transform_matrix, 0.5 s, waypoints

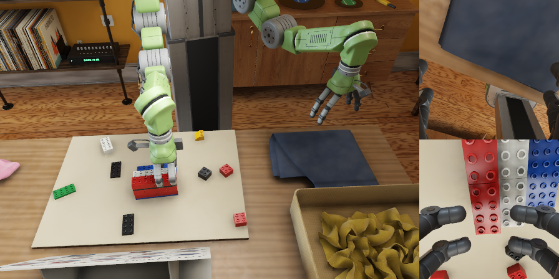R 510 -232 93, 2 0 -100, -99 16 -1, 41, tips 19 -29 130, 18 28 130, -18 28 130, -18 -28 130. L 427 327 143, 0 0 -100, 20 -98 0, 126, tips 18 74 147, 18 -74 147, -18 -74 147, -18 74 147. Base. Camera 1120 -236 824, -69 15 -71, 23 97 -2
right matrix: -0.164 -0.986 0.016 0.510 -0.986 0.164 0.005 -0.232 -0.007 -0.015 -1.000 0.093; gripper: 0.041; thumb: 0.019 -0.029 0.130; index: 0.018 0.028 0.130; middle: -0.018 0.028 0.130; ring: -0.018 -0.028 0.130
left matrix: 0.979 0.204 -0.002 0.427 0.204 -0.979 -0.004 0.327 -0.003 0.003 -1.000 0.143; gripper: 0.126; thumb: 0.018 0.074 0.147; index: 0.018 -0.074 0.147; middle: -0.018 -0.074 0.147; ring: -0.018 0.074 0.147
base: 0.000 0.000 0.000

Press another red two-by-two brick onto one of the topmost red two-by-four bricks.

right matrix: -0.638 -0.770 0.006 0.504 -0.770 0.638 -0.002 -0.131 -0.003 -0.006 -1.000 0.090; gripper: 0.042; index: 0.018 0.029 0.131; middle: -0.018 0.028 0.131
left matrix: 0.979 0.204 -0.002 0.427 0.204 -0.979 -0.004 0.327 -0.003 0.004 -1.000 0.143
